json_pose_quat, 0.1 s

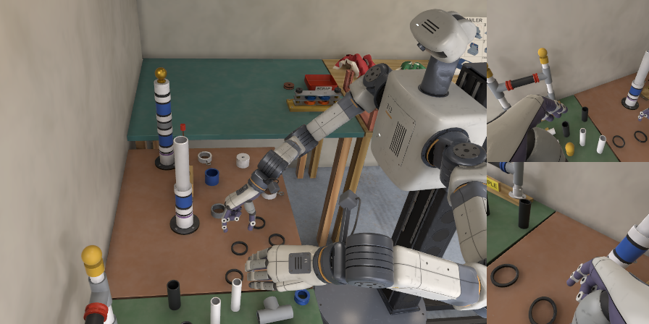R 580 31 72, 2 28 -96, 100 -5 1, 40, tips 15 9 124, 15 85 126, 6 44 74, -10 40 66, -21 39 59. L 576 415 368, -10 -52 -85, -98 20 -1, 96, tips 15 12 123, 21 -106 124, 4 -106 125, -13 -107 122, -28 -104 102. Camera 783 916 1015, -18 -78 -61, -98 19 5
{"right": {"position": [0.580, 0.031, 0.072], "rotation": [0.095, -0.716, -0.683, -0.106], "gripper": 0.040, "thumb": [0.015, 0.009, 0.124], "index": [0.015, 0.085, 0.126], "middle": [0.006, 0.044, 0.074], "ring": [-0.010, 0.040, 0.066], "little": [-0.021, 0.039, 0.059]}, "left": {"position": [0.576, 0.415, 0.368], "rotation": [0.211, 0.608, -0.744, 0.179], "gripper": 0.096, "thumb": [0.015, 0.012, 0.123], "index": [0.021, -0.106, 0.124], "middle": [0.004, -0.106, 0.125], "ring": [-0.013, -0.107, 0.122], "little": [-0.028, -0.104, 0.102]}}

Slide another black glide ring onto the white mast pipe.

{"right": {"position": [0.575, 0.045, 0.046], "rotation": [0.080, -0.736, -0.666, -0.095], "little": [-0.021, 0.040, 0.059]}}
